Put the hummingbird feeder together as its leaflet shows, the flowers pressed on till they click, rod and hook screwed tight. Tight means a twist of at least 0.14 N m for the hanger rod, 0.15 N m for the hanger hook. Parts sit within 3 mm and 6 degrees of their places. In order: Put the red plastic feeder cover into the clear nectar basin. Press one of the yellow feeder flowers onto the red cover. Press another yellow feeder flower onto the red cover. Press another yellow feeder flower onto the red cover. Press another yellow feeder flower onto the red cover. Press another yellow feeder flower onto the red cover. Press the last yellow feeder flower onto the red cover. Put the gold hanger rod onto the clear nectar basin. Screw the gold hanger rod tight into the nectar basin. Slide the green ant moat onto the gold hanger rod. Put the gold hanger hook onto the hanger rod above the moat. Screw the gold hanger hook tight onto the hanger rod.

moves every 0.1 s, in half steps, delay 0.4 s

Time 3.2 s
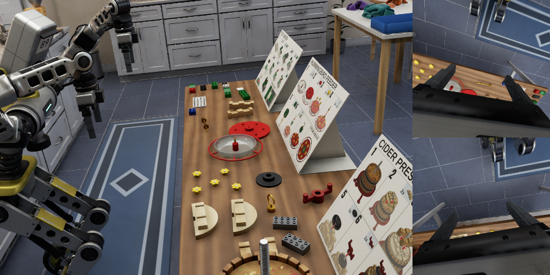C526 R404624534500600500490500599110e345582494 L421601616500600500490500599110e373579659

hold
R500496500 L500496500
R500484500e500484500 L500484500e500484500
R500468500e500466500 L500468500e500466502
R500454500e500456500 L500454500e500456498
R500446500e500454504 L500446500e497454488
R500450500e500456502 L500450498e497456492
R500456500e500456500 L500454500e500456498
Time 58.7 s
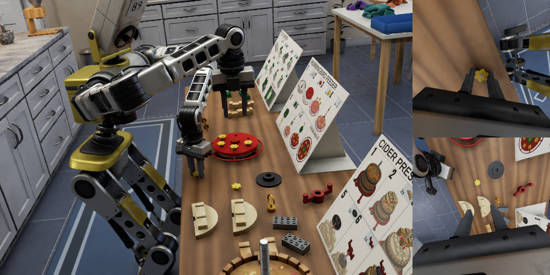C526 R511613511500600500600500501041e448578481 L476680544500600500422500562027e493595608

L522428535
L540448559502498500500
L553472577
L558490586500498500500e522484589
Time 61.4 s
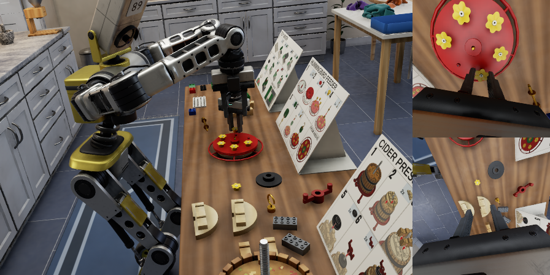C526 R511613511500600500600500501041e448578481 L513667598500600499420500559027e498586664

L500510500
L500506500
L500502500
L500496500
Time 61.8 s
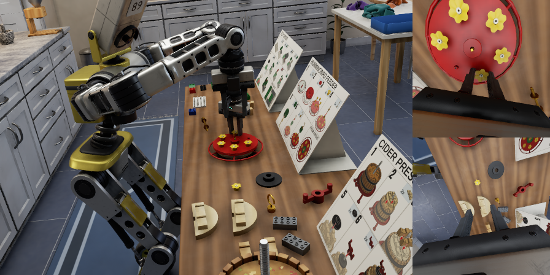C526 R511613511500600500600500501041e448578481 L513671598500600499420500559027e498588663

L500494500
hold
hold
hold
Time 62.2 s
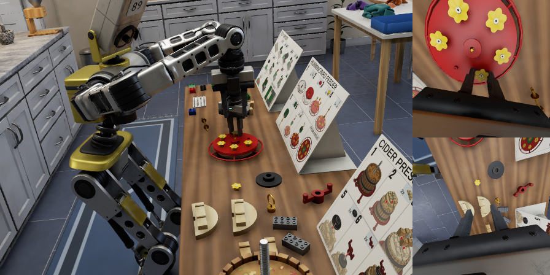C526 R511613511500600500600500501041e448578481 L513671598500600500420500559027e499588663

hold
R498516504500498500500 L500502500
R496536506500496500500 L500504500500498500515
R497566510500494500500 L500504500500498502513
R495590516500492500500
R493606518500492502500
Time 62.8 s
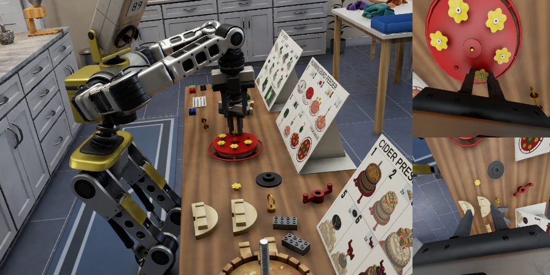C526 R511613511500600500600500501041e448578481 L513670598500600500420500559027e498588663

R493610520500492500500 L500498500
R493610520500490500500e501538492 L500486500
R491610521502490500500 L500472504
R493608518502492500500 L507456522500496498500
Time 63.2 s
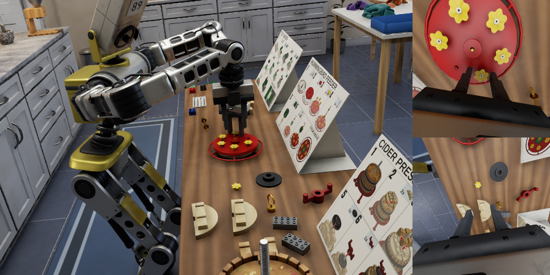C526 R510626513500600500600500505041e448584479 L513671598499600500419500559040e499588663

R495600514500492500500 L517450543500492500500
R497574510 L529464570500486500500
R498548504 L536484590500482500500
R500524500 L539492598500480500500e466502566
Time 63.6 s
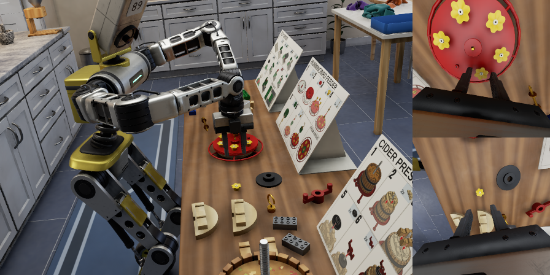C526 R509650518500600500599500512041e449593477 L513668598499600500419500559040e498587664

L541494598502478500500e464502563
L541492598502478500500e466504554
L541492598500480500500
L541492598500480500500
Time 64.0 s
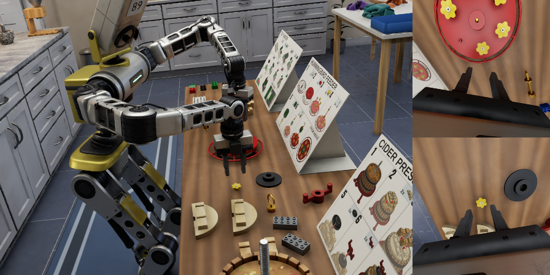C526 R508666520500600500599500516041e451600478 L518660612500600499414500551040e493585676

L540494596502480500500
L538494594502480500500
L534494586500482500500
L524496565500486500500
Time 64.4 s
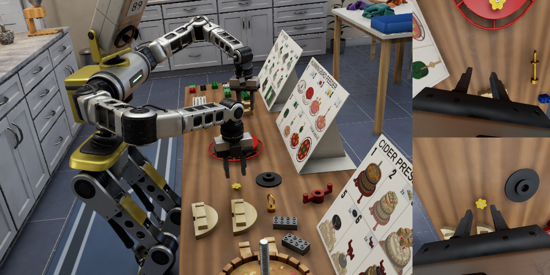C526 R508667520500600500599500516041e451600478 L527659633500600499407500537040e485586689

L517498539502492500500
L509498517
hold
hold
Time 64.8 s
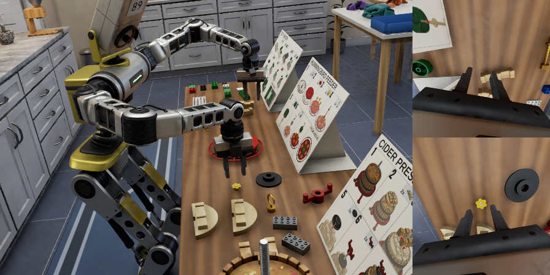C526 R508667520500600500599500516041e451600478 L534657650500600500403500524040e479589696

hold
hold
R500514500
R500530500
